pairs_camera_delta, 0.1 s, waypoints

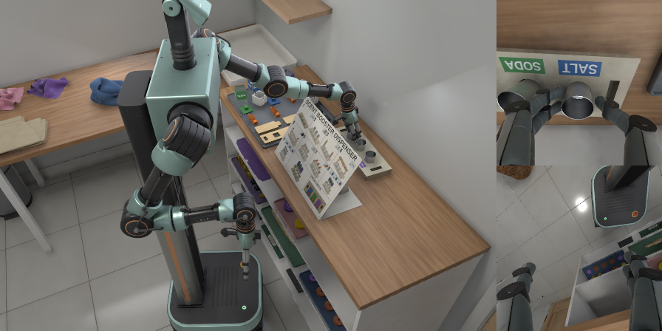R 1 310 1423, 6 78 62, 10 -63 77, 126, tips 0 -75 146, 12 74 147, -12 74 147. L 461 -147 1894, 27 64 72, -31 -65 69, 45, tips 0 32 145, 12 -31 147, -12 -31 146. Base. Camera 1315, -6 -71 -71

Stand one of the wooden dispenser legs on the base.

R: position x=+0 y=-1 z=+0 index index_x=+0 index_y=+0 index_z=+0 middle middle_x=+0 middle_y=+0 middle_z=+0 | L: position x=+0 y=-3 z=-3 grip=+2 thumb thumb_x=+0 thumb_y=+1 thumb_z=+0 index index_x=+0 index_y=-1 index_z=+0 middle middle_x=+0 middle_y=-1 middle_z=+0 | base forward=+0 left=+0 turn_left=+0.0
